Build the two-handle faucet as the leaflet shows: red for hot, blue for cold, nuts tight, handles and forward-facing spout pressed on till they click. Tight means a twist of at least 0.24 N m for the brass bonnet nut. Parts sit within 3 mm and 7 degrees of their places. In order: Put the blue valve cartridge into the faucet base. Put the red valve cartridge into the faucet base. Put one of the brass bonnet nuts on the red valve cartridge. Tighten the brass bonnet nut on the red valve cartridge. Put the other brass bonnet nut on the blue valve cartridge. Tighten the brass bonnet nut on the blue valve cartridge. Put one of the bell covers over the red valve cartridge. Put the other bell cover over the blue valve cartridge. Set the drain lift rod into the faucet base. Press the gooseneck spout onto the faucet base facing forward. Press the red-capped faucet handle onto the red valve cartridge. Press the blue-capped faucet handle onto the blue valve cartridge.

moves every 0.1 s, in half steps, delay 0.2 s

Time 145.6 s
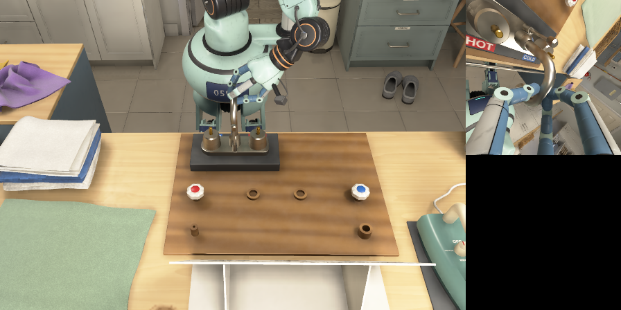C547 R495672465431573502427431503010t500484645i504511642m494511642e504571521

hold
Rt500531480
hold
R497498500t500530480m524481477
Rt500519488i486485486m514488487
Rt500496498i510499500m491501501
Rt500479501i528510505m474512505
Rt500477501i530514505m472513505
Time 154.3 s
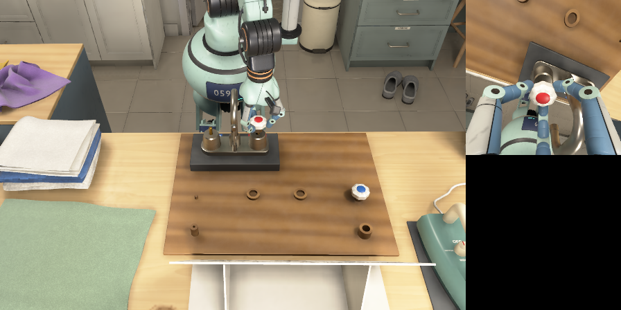C547 R509685453500600501401500516036t500474645i522513645m476513646e494570520

R500512500
R500518500500500500500
R498520501
R498520501i466480476m537479475
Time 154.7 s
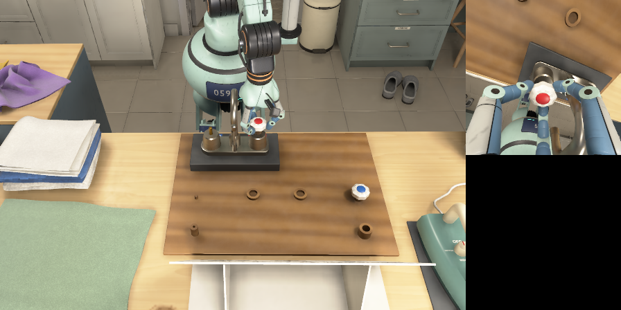C547 R509686453500600500401500516036t500474645i521513645m476513645e494570519

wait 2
R498512501
R498506501
R498500501
R498494501
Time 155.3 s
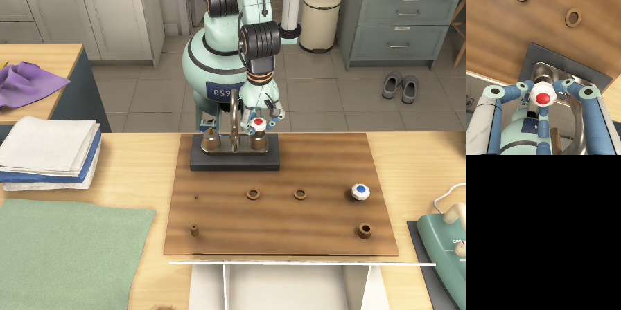C547 R509686453500600501401500516036t500474645i521513645m476514645e494570519

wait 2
Rt500523489i473484483m529483482
R498498501t500508497i490494496m511494496
Rt500499500i501500500m499500500
R500494500t500497500i502502500m498502500
R500478500t500496500i503503500m496503500
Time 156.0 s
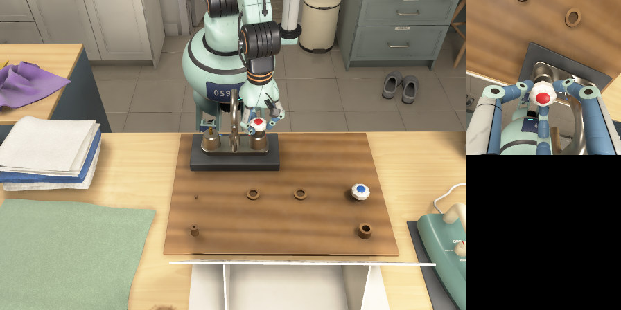C547 R509686453500600501401500516038t500473645i522513645m476514646e494570520

R503458498500498500500t500488500i511507500m490506500
R519442489500490500500t500489501i511506501
R535436477500478500500t500493501i508504501
R550452467500470500500m498501501
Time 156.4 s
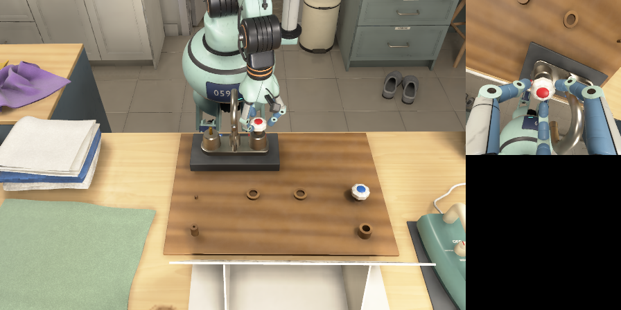C547 R510679453500600501401500515055t500464646i529518646m469518646e494569523

R558476461500464500500
R563490461500462500500
R563494461502462499500
R561498462500464497500
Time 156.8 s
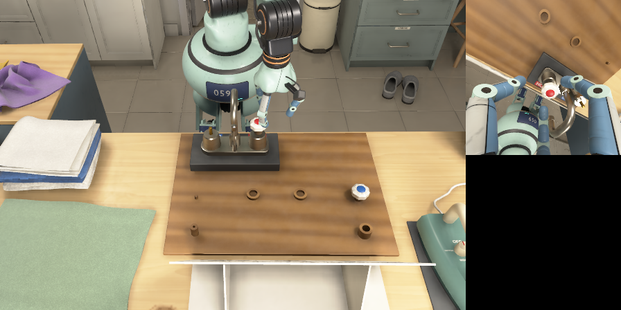C547 R521670445499600500400499491065t500460647i534520647m465521647e498571519

R563500461499462498500m500500499
R561502462499462498500
R561502462499462498500
R561502462499464498500
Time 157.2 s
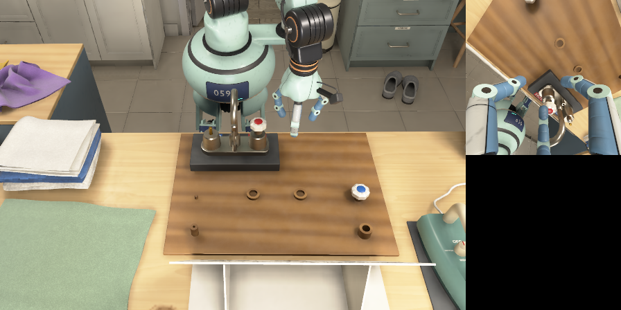C547 R535669437499600501407500463065t500460647i534520647m465520647e505577510

R563502461500464500500
R563504461500462500500
R560508460499462498500
R561518462499462498500
